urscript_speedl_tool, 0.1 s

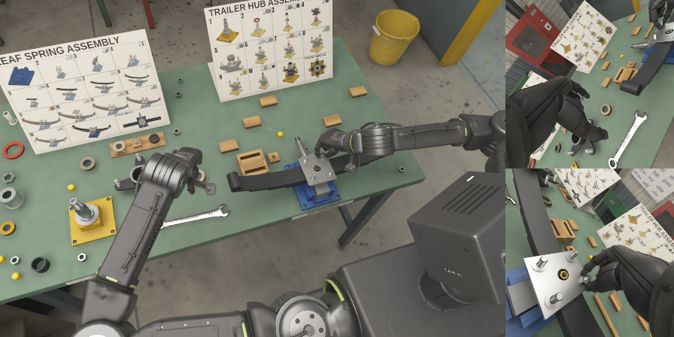R 228 877 531, -5 100 4, -75 -7 66, 0, tips 2 31 105, 22 48 106, 6 38 61, -8 35 55, -18 34 50. L -110 755 396, 0 100 0, -14 0 -99, 45, tips 13 0 104, 13 -79 106, 6 -37 62, -8 -34 55, -18 -33 50. Base. Camera 988, 3 88 48, 100 -3 0

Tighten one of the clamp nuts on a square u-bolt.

speedl(in_tool([0.000, 0.000, 0.000, 0.00, 0.00, 0.00]), a=5) # right
rq_move(255) # right
set_thumb([0.020, -0.005, -0.009]) # right
set_index([0.000, 0.000, 0.000]) # right
set_middle([0.000, 0.000, 0.000]) # right
set_ring([0.000, 0.000, 0.000]) # right
set_little([0.000, 0.000, 0.000]) # right
speedl(in_tool([0.000, 0.000, 0.000, 0.00, 0.00, 0.00]), a=5) # left
rq_move(113) # left
set_thumb([0.000, 0.000, 0.000]) # left
set_index([0.000, 0.000, 0.000]) # left
set_middle([0.000, 0.000, 0.000]) # left
set_ring([0.000, 0.000, 0.000]) # left
set_little([0.000, 0.000, 0.000]) # left
set_base([0.000, 0.000, 0.00])
